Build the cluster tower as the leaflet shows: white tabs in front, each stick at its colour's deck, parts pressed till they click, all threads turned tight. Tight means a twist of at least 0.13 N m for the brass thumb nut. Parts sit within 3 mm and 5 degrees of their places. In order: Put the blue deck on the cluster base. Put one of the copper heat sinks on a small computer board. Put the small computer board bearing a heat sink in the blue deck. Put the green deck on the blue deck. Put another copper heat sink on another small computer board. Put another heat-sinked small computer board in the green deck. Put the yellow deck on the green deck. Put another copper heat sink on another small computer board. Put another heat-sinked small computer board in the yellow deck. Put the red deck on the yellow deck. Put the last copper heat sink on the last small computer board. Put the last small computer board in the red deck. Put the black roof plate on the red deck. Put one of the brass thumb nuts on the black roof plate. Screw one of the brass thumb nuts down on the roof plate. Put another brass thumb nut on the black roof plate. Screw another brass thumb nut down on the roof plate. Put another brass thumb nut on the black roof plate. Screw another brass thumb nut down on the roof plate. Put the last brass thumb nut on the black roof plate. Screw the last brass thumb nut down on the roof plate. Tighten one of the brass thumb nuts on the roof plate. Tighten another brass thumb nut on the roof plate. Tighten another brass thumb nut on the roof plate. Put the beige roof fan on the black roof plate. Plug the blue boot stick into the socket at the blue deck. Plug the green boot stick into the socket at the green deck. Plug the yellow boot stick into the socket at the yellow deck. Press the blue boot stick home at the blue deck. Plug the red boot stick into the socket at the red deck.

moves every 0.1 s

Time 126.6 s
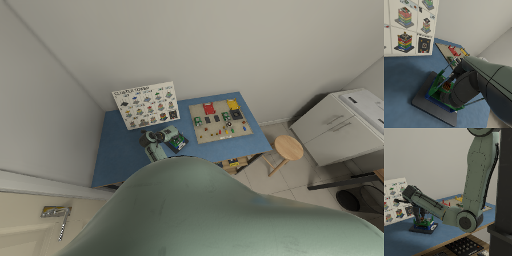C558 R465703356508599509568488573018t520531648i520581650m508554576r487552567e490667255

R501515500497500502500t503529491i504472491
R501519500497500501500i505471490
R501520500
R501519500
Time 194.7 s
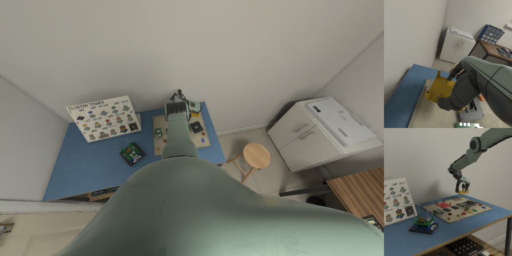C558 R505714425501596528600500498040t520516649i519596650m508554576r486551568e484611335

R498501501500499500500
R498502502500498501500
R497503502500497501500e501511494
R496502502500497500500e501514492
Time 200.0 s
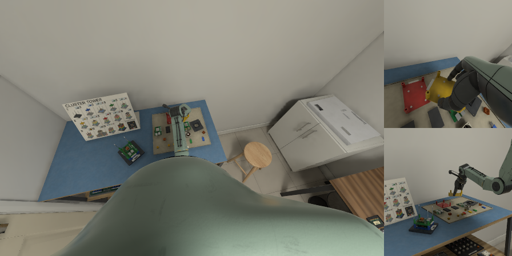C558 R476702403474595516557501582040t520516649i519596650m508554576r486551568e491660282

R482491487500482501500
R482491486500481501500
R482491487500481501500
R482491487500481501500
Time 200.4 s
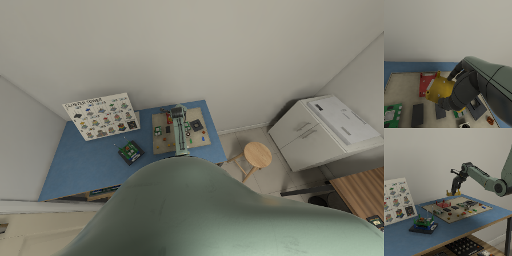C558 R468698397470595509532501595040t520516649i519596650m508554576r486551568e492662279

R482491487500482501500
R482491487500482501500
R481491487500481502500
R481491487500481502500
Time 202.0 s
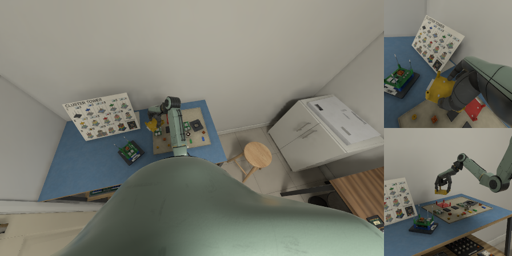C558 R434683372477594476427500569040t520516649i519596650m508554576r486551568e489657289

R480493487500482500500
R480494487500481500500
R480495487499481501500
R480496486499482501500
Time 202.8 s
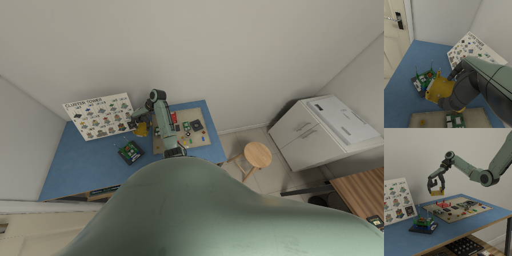C558 R417679359493594466402499519040t520516649i519596650m508554576r486551568e479650299

R480500487500482500500
R480501486500482500500
R479501485500482500500
R479501486500482500500
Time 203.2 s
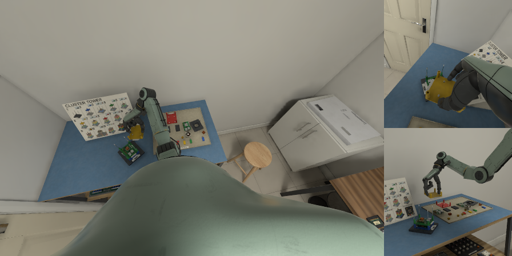C558 R409679353503594465400499490040t520516649i519596650m508554576r486551568e471645304

R480503486500482500500
R480504485499482500500
R479504485499481500500
R479505486500481500500
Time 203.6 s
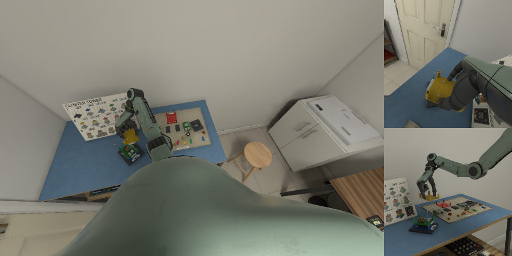C558 R400681346513593467407499462040t520516649i519596650m508554576r486551568e462638307

R479506485500482500500
R480506485500482500500
R480506485500482500500
R480506486500483500500
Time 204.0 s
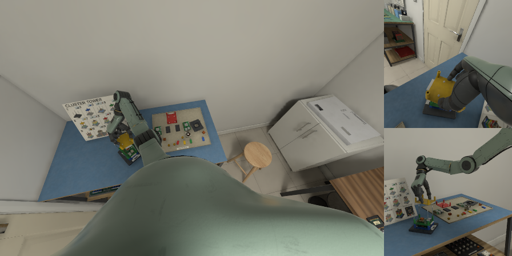C558 R392684340522593471422499438040t520516649i519596650m508554576r486551568e450629310

R482506487500485500500
R490503492501491500500
R497500498501497500500
hold
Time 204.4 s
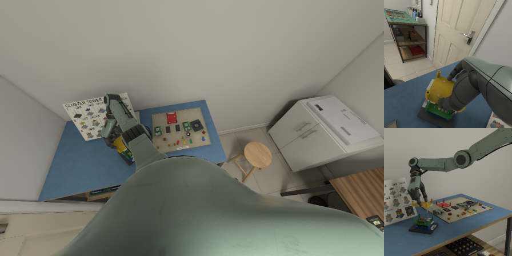C558 R387686336526593475432500427040t520516649i519596650m508554576r486551568e444621311

hold
hold
R499500500
hold
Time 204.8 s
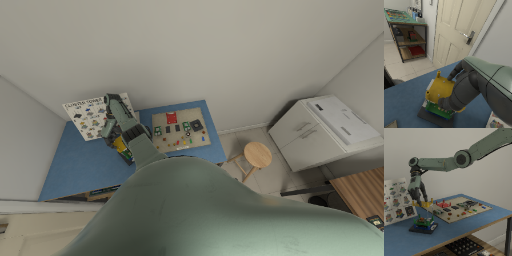C558 R387686337526593475432500427040t520516649i519596650m508554576r486551568e443621311

hold
hold
hold
hold
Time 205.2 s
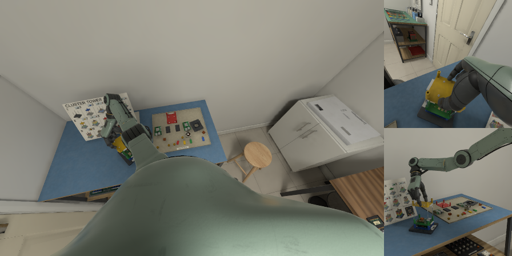C558 R387686337526593475432500427040t520516649i519596650m508554576r486551568e443621311

R501505499
R503510499500501499500
R503511499
R501508500
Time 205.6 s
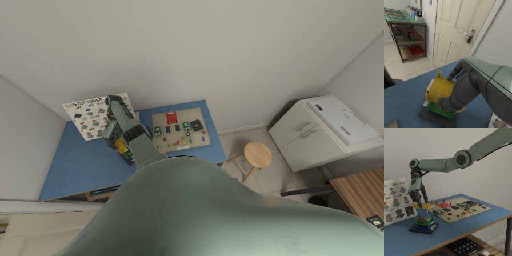C558 R388689336527593475431500428040t520516649i519596650m508554576r486551568e444622311

R500507500
R500508500
R500513499
R501518499
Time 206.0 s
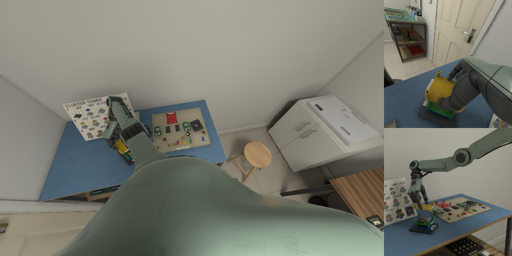C558 R387691337526593475431500427040t521516649i520596650m508554576r486551568e442619313

R502518499
R502518499
hold
hold
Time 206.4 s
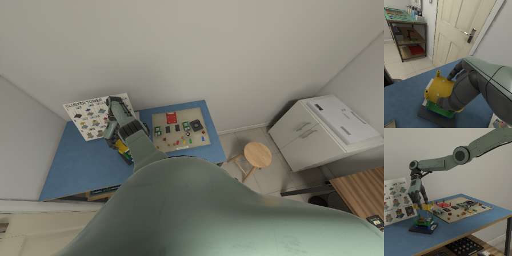C558 R386691338526593475432500427040t523516649i521596650m508554576r486551568e440617314

R502509499
R502500499
R502492499
R501486499
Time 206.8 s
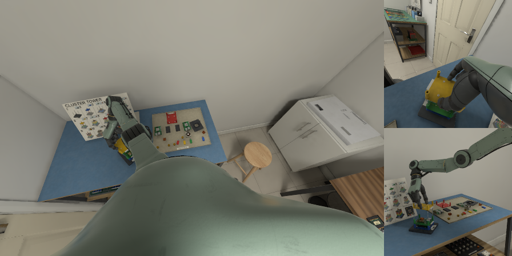C558 R388689336527593475431500427040t520516649i520596650m508554576r486551568e444622310

R501488499
hold
R500500500499500500500
hold
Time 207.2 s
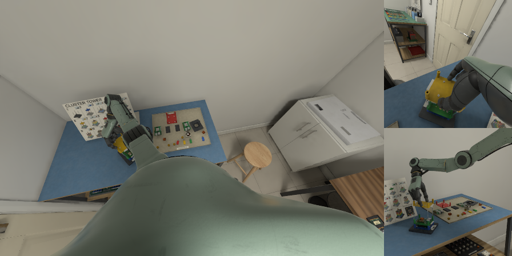C558 R388686336526593475431500428040t520516649i520596650m508554576r486551568e444622311

hold
hold
R501499499
hold
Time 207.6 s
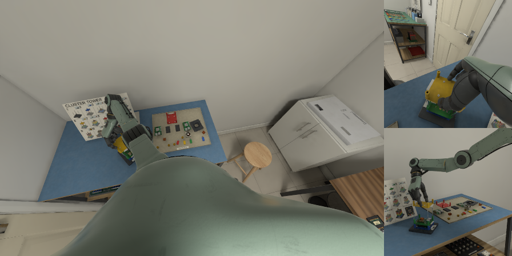C558 R388686336527593474431500428040t520516649i520596650m508554576r486551568e444622311

R500500500
hold
hold
hold
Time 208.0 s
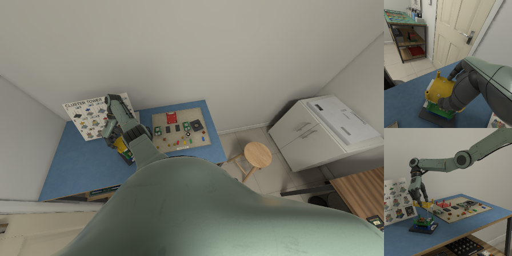C558 R388686336527593474431500428040t520516649i520596650m508554576r486551568e444622311

R499504501499499499500
R498508502498499498500
R498507501498499498500
R500507500499499499500
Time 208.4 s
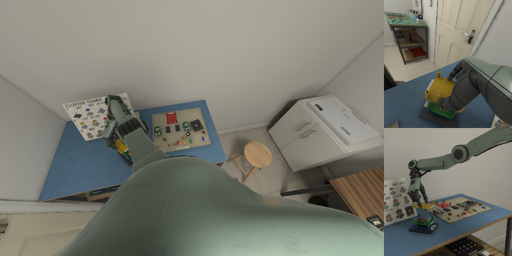C558 R387689336529592472432499427040t520516649i520596650m508554576r486551568e440613315

R501506500e490471512
hold
R501501500500500500500
hold
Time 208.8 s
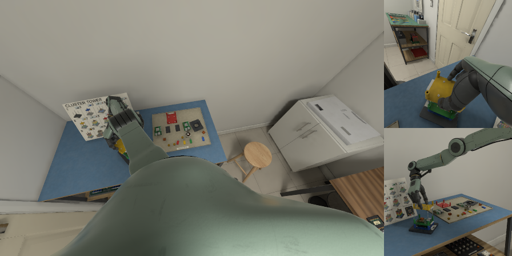C558 R388690336530591472433499426040t520516649i520596650m508554576r486551568e438605318

hold
R498500501501500501500e505517494
R497498501502500502500e510533488
R500496499
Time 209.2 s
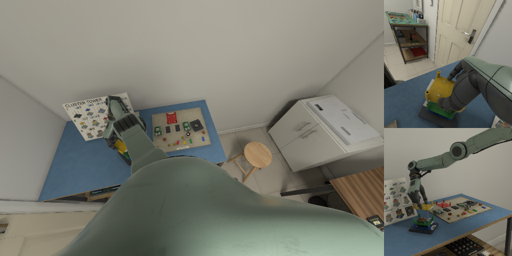C558 R387690337528592473433499426040t520516649i520596650m508554576r486551568e440613315

R501497498
R501499498
hold
hold
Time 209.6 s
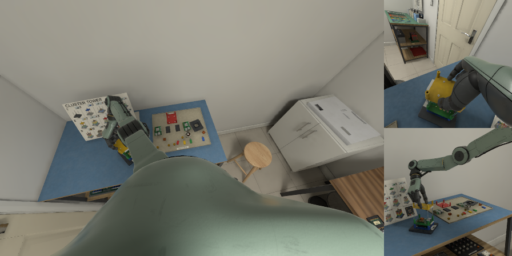C558 R387689336528592474433499426040t520516649i520596650m508554576r486551568e441617313

hold
hold
hold
R501502501501501501500
R501505501
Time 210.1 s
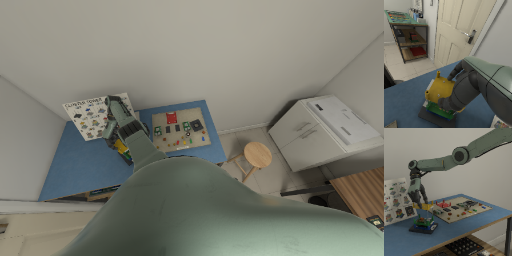C558 R387689336527593474432500427040t520516649i520596650m508554576r486551568e442618313

R501507500501500501500
R500507500501500502500
R501511499502500502500
R501511500502500503500
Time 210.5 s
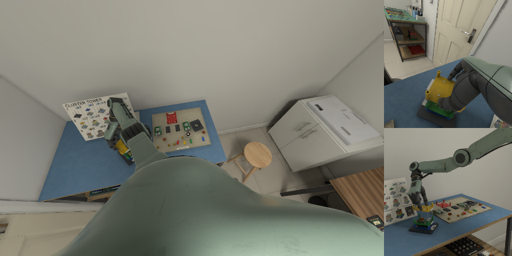C558 R387693336525594476432499427040t520516649i519596650m508554576r486551568e443620312

R501507499
R501502500501500501500
hold
hold
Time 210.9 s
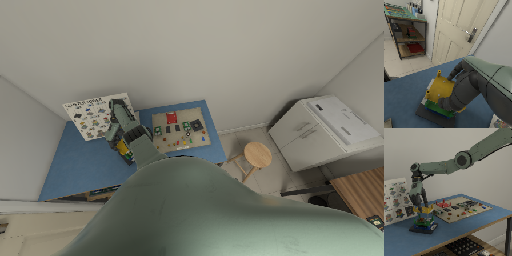C558 R388695336523595477432499427040t520516649i519597650m508554576r486551568e444623311

R501503499503500503500
R502505498506500506500
R503506497507500508500
R504506497508500509500
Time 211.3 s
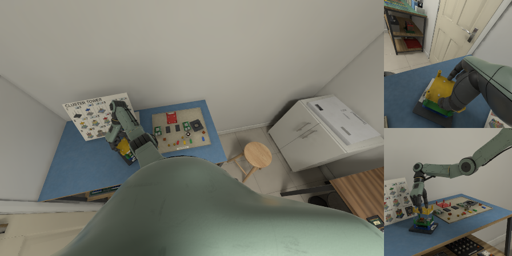C558 R388697336516597484432499427040t520516649i520596650m508554576r486551568e449633304

R504508497510500511500
R505510496511500512500
R505511496510500511500
R503515498506500506500
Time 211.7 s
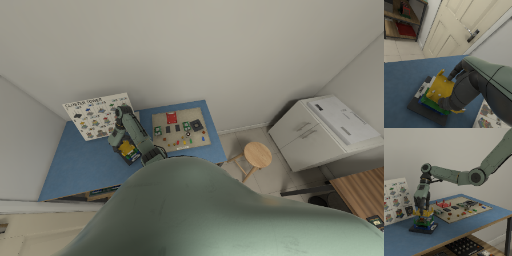C558 R389701335499600500432499427040t519516649i519597650m508554576r486551568e459646294

R501519500
R500517501
R500512500
R500506500
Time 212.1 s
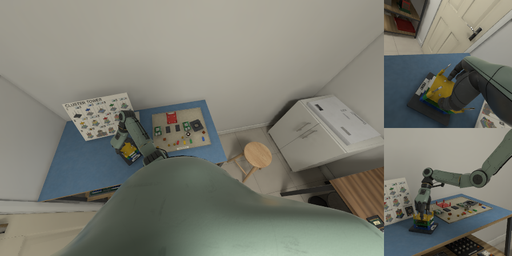C558 R389708335498600501432499427040t519516649i519597650m508554576r486551568e460647293

hold
hold
Rt501513499i501486499m500500501
Rt501505500i501494500m500499506r501498505
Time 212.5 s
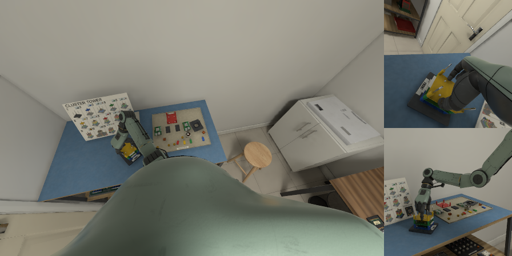C558 R389708335498600501432499427040t519516649i519597650m508554576r486551568e460647293

Rt500495500i500504500m500498509r501499506
Rt500491500i500508500m500500507r501497509
Rt500490500i500509500m500500507r500499508
Rt500491500i500508500m500500505
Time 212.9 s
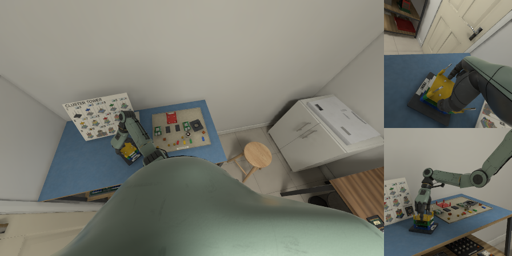C558 R389708335498600501432500427050t519509649i519603650m508553586r487548577e460647293

Rt500494500
Ri500499500
Rt500501500i500498500
Rt500503500
hold
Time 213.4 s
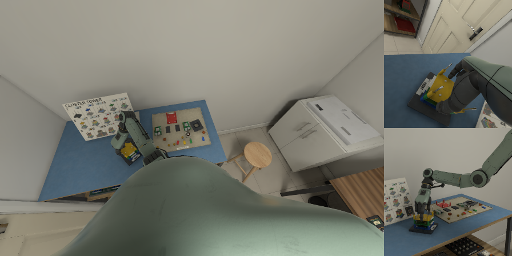C558 R389708335498600501432499427054t519506649i520605650m508552589r487549580e460647293

Rt500502500
Rt500504500i500496500r500500499
R500492500t500506500i500493500m500500497r500500497
R501477500t500506500m500500496r500500496
R501465500t500498500i500503500m500500501r500500501
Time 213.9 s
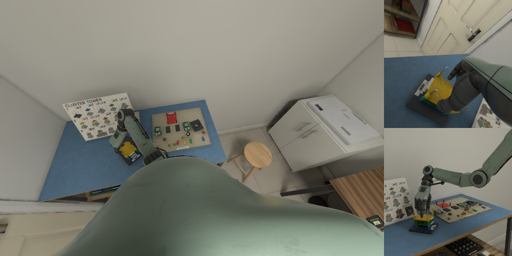C558 R389704335498600501432499427046t519511649i520599650m508552587r487549577e460648293

R500457500
R505456501499503500500t500502500i500496500
R514462504499508500500t500508500i500489500
R524472507499513499500t500512500i500489500
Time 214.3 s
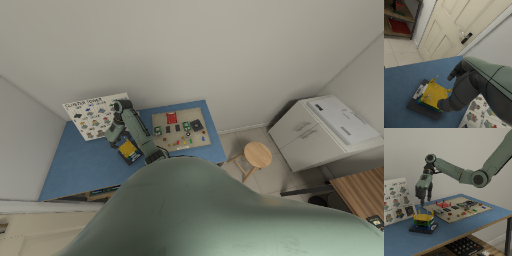C558 R393684337497600502426499433040t519514649i519595650m508552589r487549579e462648293

R530481508499516499500t500511500i500491500
R533489509499518500500t500510500i500491500
R532493509499519500500t500510500i500490500
R531496509500519499500t500510500i500494500
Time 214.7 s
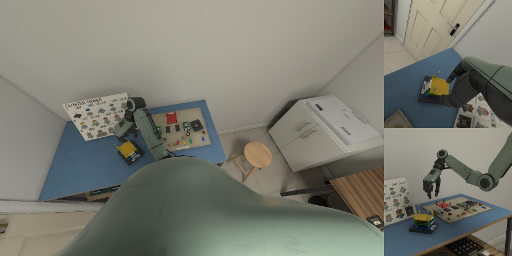C558 R406679340498600502411499455022t519527649i520584650m508552589r487549579e471654290

R530499509500519499500t501509500i501494500
R529501508499519500500t501504500i501495500
R529502508499518500500t500501499i500497499
R529503508500518499500t500505498i501493498m500500499r500500499
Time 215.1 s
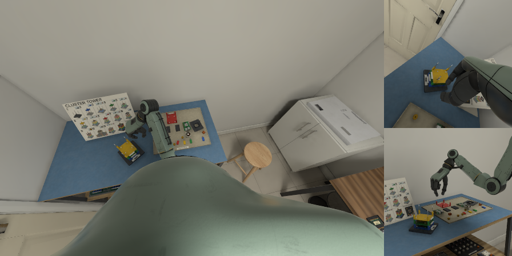C558 R420679344498600501402498482013t520533648i521578650m508552589r487549579e480658284

R528505508500519499500t500501500i500499500m499500500r500499500
R527506508500519500500i500501501
R527507508500518500500m500500501r500500501
R527508507500518500500
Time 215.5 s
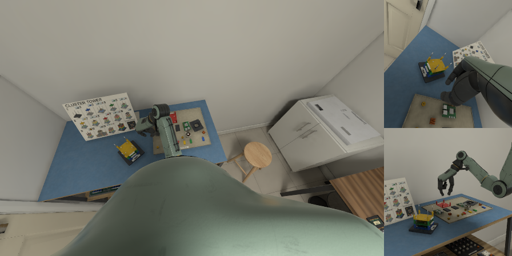C558 R432682348498600501401498511012t520534649i521578650m508552589r487548580e487662276

R528509508500519500500
R527509508500519499500
R526510508500518499500
R526510507501518500500
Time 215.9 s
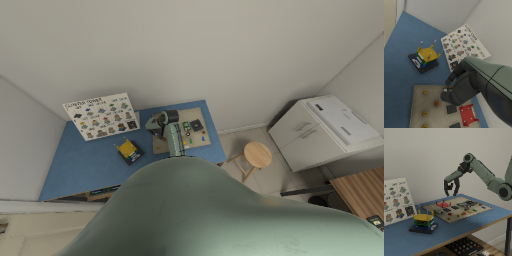C558 R444686351499600501408498539012t520534649i521578650m508552590r487549580e492665269

R527510507501519500500
R527509508500519499500
R527509508500518499500
R527509508500518500500
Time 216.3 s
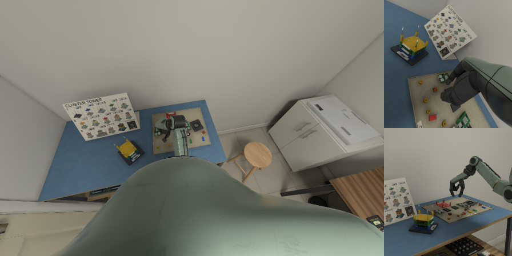C558 R456690355499600501423498563012t520534649i521578650m508552590r487549580e495666261

R526509508500519500500
R526510507500519499500
R526510507501518499500
R526509507500518500500
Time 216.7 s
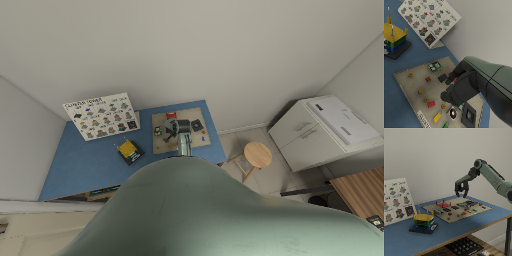C558 R467694358499600501444498583012t520534649i521578650m508552590r487549580e496667255

R527509508500519500500
R527510508500519499500
R526510508500519499500
R526509508500519499500
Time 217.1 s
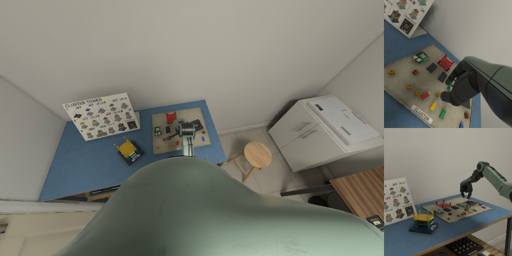C558 R479698362499600501470499595012t520534649i521578650m508552590r487549580e497667252

R526509507500518499500
R526509508501518499500
R527510508500519500500
R527510508500519500500
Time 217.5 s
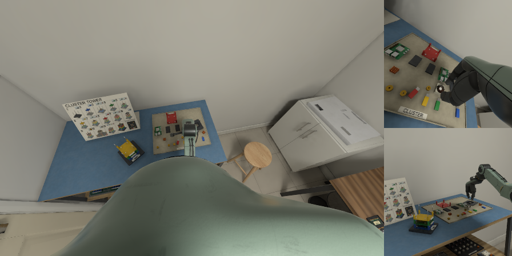C558 R491703365499600501498499600012t520534649i521578650m508552590r487549580e497668251

R526509508500518499500
R526509508500518499500
R526509508500519499500
R526509508500519499500
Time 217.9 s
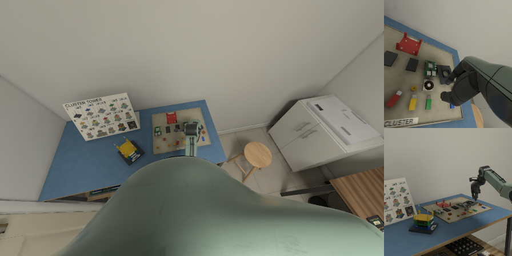C558 R503707369499600501527500596012t520534649i521578650m508552590r487549580e498667253

R526509508500519500500
R527510508500519500500
R527509508500519499500
R526509508500518499500
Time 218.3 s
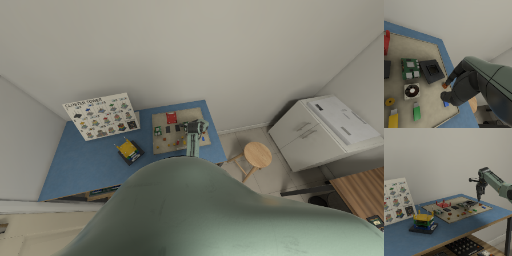C558 R515711372499600501553500585012t520534649i521578650m508552590r487549580e498667258

R526509508500518499500
R526508508500518499500
R524508507500517500500
R518506505500513500500
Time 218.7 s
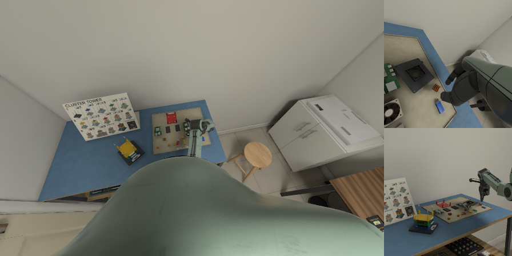C558 R526715375499600500573501568012t520534649i521578650m508552590r487549580e499666265

R508503502
hold
hold
hold
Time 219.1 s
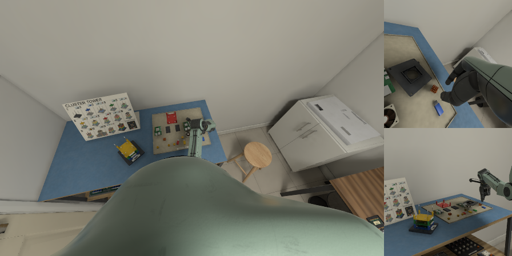C558 R527715376500600500575500566012t520534649i521578650m508552590r487549580e500665267

hold
hold
hold
R495508505
R491516510
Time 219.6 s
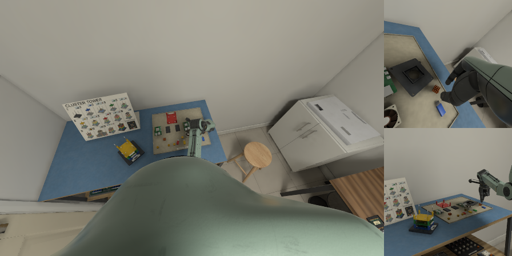C558 R525717377499600500575500566012t520534649i521578650m508552590r487549580e499665267

R492517510499500499500
R495515508
R497513504
R499512500
